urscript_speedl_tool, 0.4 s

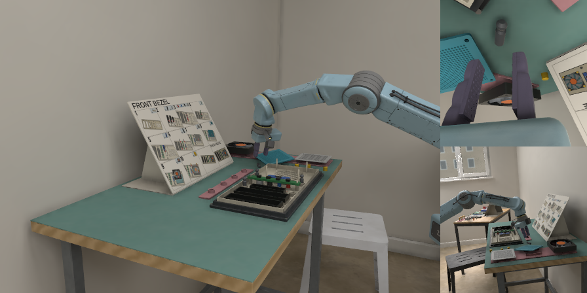R 135 294 1282, -13 95 28, -90 0 -44, 32. Base. Camera 352, 0 21 98, 100 0 0

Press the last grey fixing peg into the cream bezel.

speedl(in_tool([0.005, 0.001, 0.026, 0.10, -0.08, 0.31]), a=5)
rq_move(143)
set_base([0.000, 0.000, 0.000])
